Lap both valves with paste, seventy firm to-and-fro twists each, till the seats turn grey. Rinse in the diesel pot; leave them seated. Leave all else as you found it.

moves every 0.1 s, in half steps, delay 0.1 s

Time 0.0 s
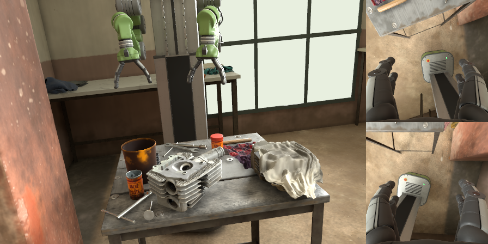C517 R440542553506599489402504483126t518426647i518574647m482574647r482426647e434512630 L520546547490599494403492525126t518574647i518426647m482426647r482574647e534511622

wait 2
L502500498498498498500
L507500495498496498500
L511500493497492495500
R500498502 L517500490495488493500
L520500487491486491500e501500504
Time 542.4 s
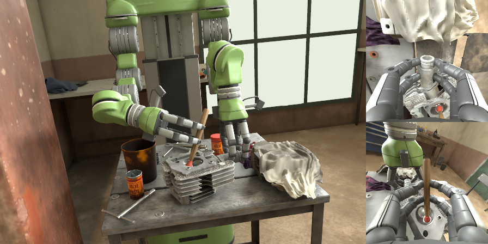C517 R504557414591527469479466408007t518488646i518511646m482511645r482488645e440550509 L529577422504598483511482402022t519520646i518481646m482480646r482520646e530540506

R501506506485536492500
R501506506485536492500
R501506504485536492500
R501506504485538492500
R503506505485538492500
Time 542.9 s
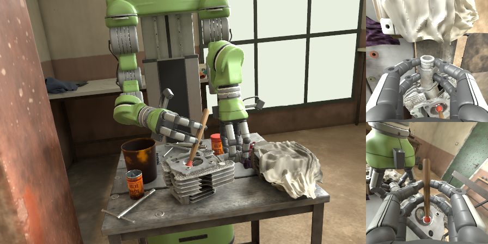C517 R504557414579516441451458423007t518488646i518511646m482511645r482488645e442560528 L529577422504598483511482402022t519520646i518481646m482480646r482520646e530540506

R503506505485538492500
R501506504485532492500
R498504502496508497500
R496504499507480505500
R494502497513468508500
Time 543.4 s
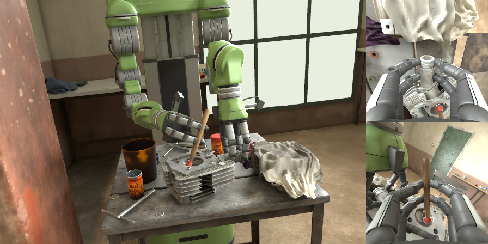C517 R504557414559502420429455446007t518488646i518511646m482511645r482488645e443564537 L529577422504598483511482402022t519520646i518481646m482480646r482520646e530540506

R494502497515464508500
R494502497515464508500
R494502497515464510500
R496502497515462510500
R496502497515462510500
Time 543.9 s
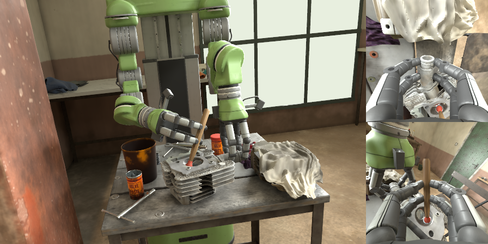C517 R504557414581516444454459421007t518488646i518511646m482511645r482488645e441559524 L529577422504598483511482402022t519520646i518481646m482480646r482520646e530540506

R497502495517464510500 Li499518493m499518493
R497502495517464510500
R496502497515462510500
R497502495515462510500
R497502495515464510500
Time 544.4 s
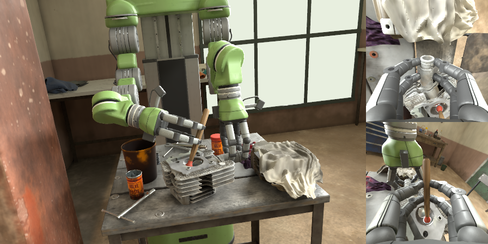C517 R504557414593529478487469406007t518488646i518511646m482511645r482488645e440547504 L529577422504598482511482402022t519520646i518481646m482480646r482520646e530541506

R496502497513468510500
R498504502502494502500
R499506506492520497500
R499506508487534494500
R499506508485536492500
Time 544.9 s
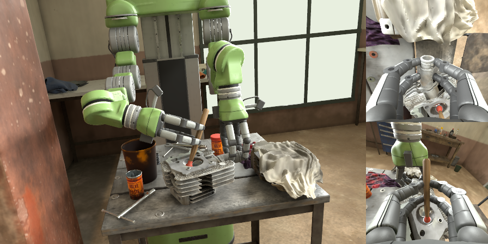C517 R504557413594533491500473404007t518488646i518511646m482511646r482488645e440540496 L529577422504598483511482402022t519520646i518481646m482480646r482520646e530540506

R501506508485536492500
R501506506485536492500
R501506506485536492500
R501506506485538492500
R501506506485538492500
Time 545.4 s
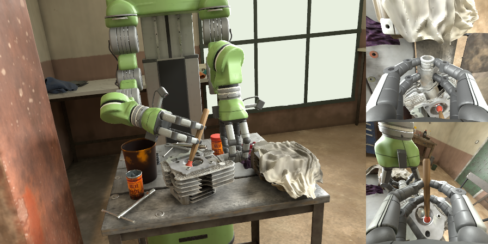C517 R504557414587522457467462414007t518488646i518511646m482511645r482488645e441555517 L529577422504598483511482402022t519520646i518481646m482480646r482520646e530540506

R503506506485536492500
R503506505485536492500
R501506504485538492500
R501506504485538492500
R501506504485536492500
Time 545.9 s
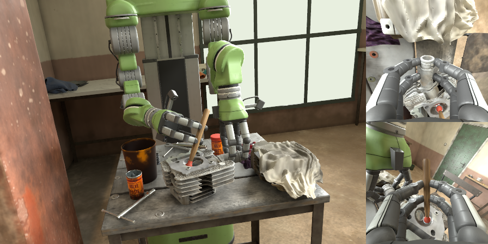C517 R504557414569508428438456435007t518488646i518511646m482511645r482488645e442563533 L529577422504598483511482402022t519520646i518481646m482480646r482520646e530540506

R501506504491522495500
hold
R498504502498502500500
hold
hold
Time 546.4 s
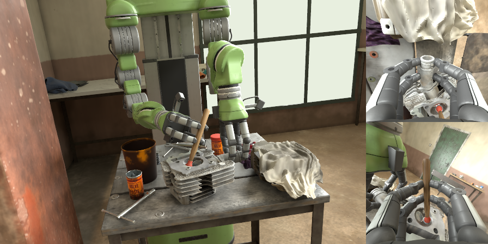C517 R504557414556500417426455450007t518488646i518511646m482511646r482488645e443564538 L529577422504598483511482402022t519520646i518481646m482480646r482520646e530540506

R498504500507486505500
R496502497513472508500
R494502497515466508500
R494502497515464508500
R494502497515462510500
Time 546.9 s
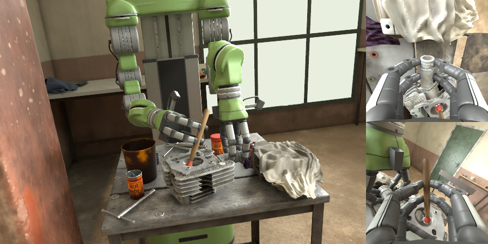C517 R504557414566506426435456438007t518488646i518511646m482511645r482488645e442563533 L529577422504598482511482402022t519520646i518481646m482480646r482520646e530540506

R494502497515462510500
R494502497515464510500
R496502497515464510500
R497502495515462510500
R497502495517462510500
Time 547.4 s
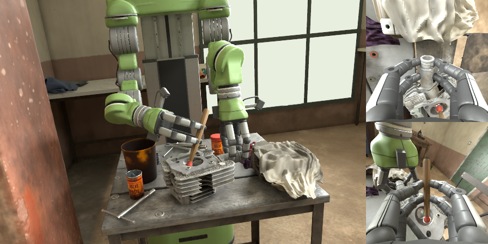C517 R504557414587522457467462414007t518488646i518511646m482511645r482488645e441555517 L529577422504598482511482402022t519520646i518481646m482480646r482520646e530541506

R497502495515464510500
R497502495515464510500
R497502495515464510500
R498502498513468510500
R498504502504492503500
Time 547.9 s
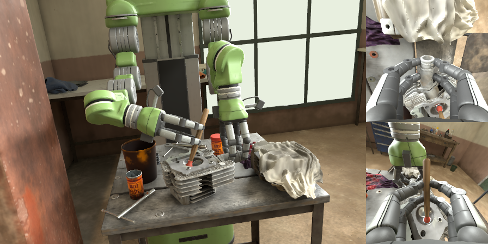C517 R504557413594533492501474404007t518488646i518511646m482511645r482488645e440540496 L529577422504598482511482402022t519520646i518481646m482480646r482520646e530541506

R499506506492520497500
R499506508485534494500
R499506508485536492500
R501506506485536492500
R501506506485538492500
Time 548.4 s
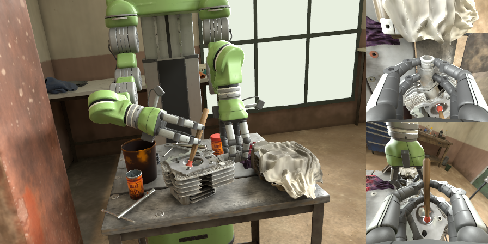C517 R504557414593529477486468406007t518488646i518511646m482511646r482488645e440547505 L528577422504598483511482402022t519520646i518481646m482480646r482520646e530541506

R501506506485538492500
R501506506485536492500
R501506506485536492500
R501506506485536492500
R501506504485538492500
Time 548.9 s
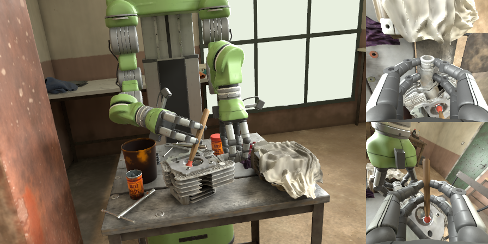C517 R504557414581517444454459421007t518488646i518511646m482511646r482488645e441559524 L529577422504598483511482402022t519520646i518481646m482480646r482520646e530540506

R503506505485538492500
R503506505485538492500
R501506504487532492500
R498504502496506497500
R496504499507480505500t501525487m500466478
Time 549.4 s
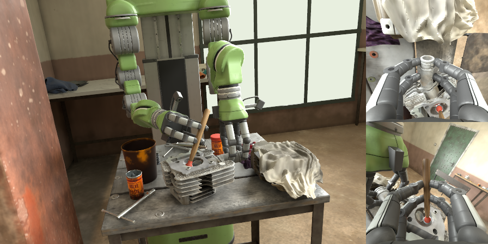C517 R504557414561504421431455444007t518488646i518511646m482511646r482488645e443564537 L529577422504598483511482402022t519520646i518481646m482480646r482520646e530540506

R494502497513468508500
R494502497515466508500
R494502497515464510500
R494502497515462510500
R496502497515464510500
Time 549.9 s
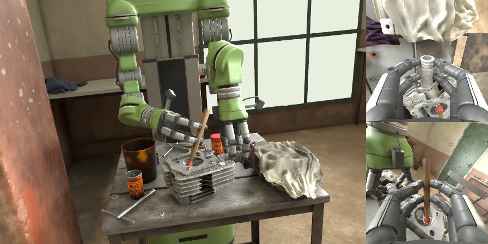C517 R504557414578514439449458425007t519488646i518511646m482511645r482488645e442561527 L529577422504598482511482402022t519520646i518481646m482480646r482520646e530540506

R496502497515464510500
R496502497515464510500
R497502495517462508500
R497502495517462510500
R497502495515464510500
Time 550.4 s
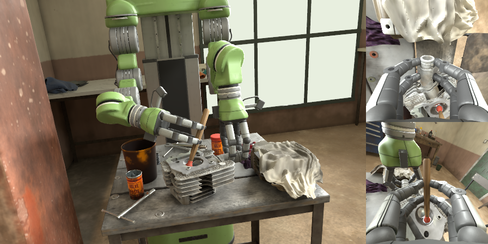C517 R504557414591525467477465409007t519488646i518512646m482511645r482488645e440550508 L529577422504598482511482402022t519520646i518481646m482480646r482520646e530541506

R497502495515464510500
R496502497513468510500
R498504502503494505500
R499504506492520497500
R499504508487534494500
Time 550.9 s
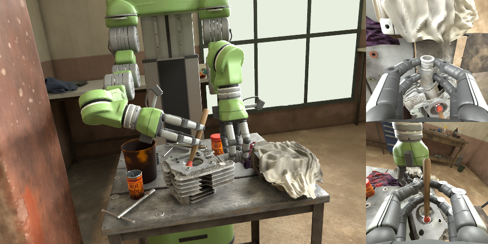C517 R504557413594534497505476403007t519488646i518512646m482511645r482488645e440537493 L529577422504598483511482402022t519520646i518481646m482480646r482520646e530540506

R499506508485536492500
R501506508485536492500
R501506506485538492500
R501506506485536492500
R501506506485536492500
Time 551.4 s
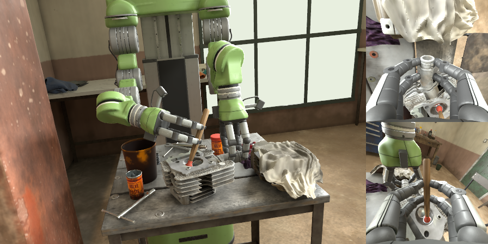C517 R504557414589525463473464411007t519488646i518511646m482511645r482488645e441553513 L529577422504598483511482402022t519520646i518481646m482480646r482520646e530540506

R501506504485538492500
R501506506485538492500
R501506506485536490500
R503506505485538490500
R503506505485538492500
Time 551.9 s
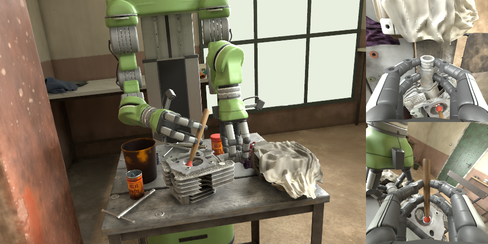C517 R504557414573511433443457430007t519488646i518511646m482511645r482488645e442562531 L529577422504598483510482402022t519520646i518481646m482480646r482520646e530540506

R501506504485534492500
R501506504491522495500
hold
hold
hold
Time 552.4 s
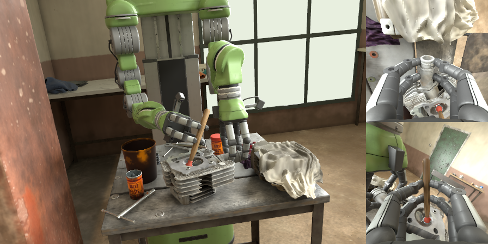C517 R504557414556500417426454450007t519488646i518511646m482511645r482488645e443564538 L529577422504598483510482402022t519520646i518481646m482480646r482520646e530540506

R496502499506486503500
R494502497513472508500t499525486r500536478
R494502497515464508500
R494502497515464508500
R494502497515464510500
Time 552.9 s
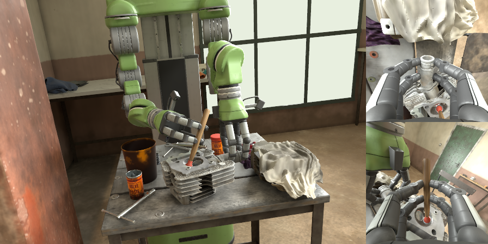C517 R504557414569508428438456435007t518488646i518511646m482511645r482488645e442563533 L529577422504598482511482402022t519520646i518481646m482480646r482520646e530540506

R494502497515462510500
R494502497515462510500
R496502497517464510500
R497502495517464510500
R497502495515464510500
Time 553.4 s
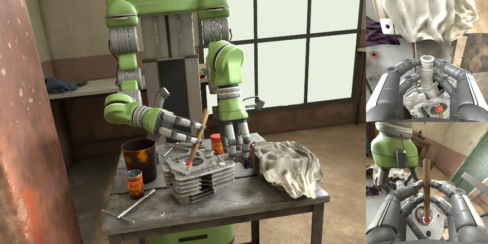C517 R504557414588522457467462413007t518488646i518511646m482511645r482488645e441555517 L529577422504598482511482402022t519520646i518481646m482480646r482520646e530540506

R497502495515464510500
R497502495515462510500
R497502495515462510500
R496502497513468508500
R498504502504494503500
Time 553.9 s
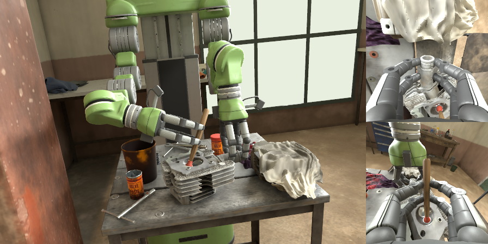C517 R504557413594533492501473404007t518488646i518511646m482511645r482488645e440540495 L529577422504598482511482402022t519520646i518481646m482480646r482520646e530541506

R499504506492522497500
R499506508487534494500
R499506508485536494500
R501506506485536492500
R501506506485536492500
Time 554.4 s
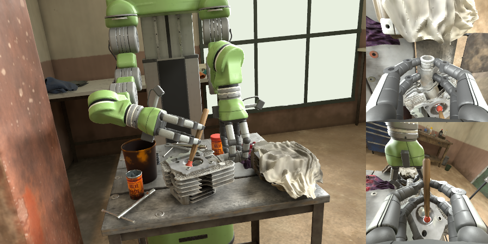C517 R504557414593529477486468406007t518488646i518511646m482511645r482488646e440547505 L528577422504598483511482402022t519520646i518481646m482480646r482520646e530541506

R501506506485538492500
R501506506485538492500
R501506506485536492500
R501506506485536492500
R501506504485538492500
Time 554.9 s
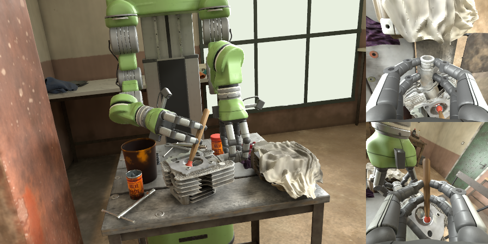C517 R504557414583518447457460419007t518488646i518511646m482511645r482488645e441559524 L529577422504598483511482402022t519520646i518481646m482480646r482520646e530540506

R503506505485538492500
R503506505485538490500
R501506504487532492500
R500504502496508499500
R496504499507480505500
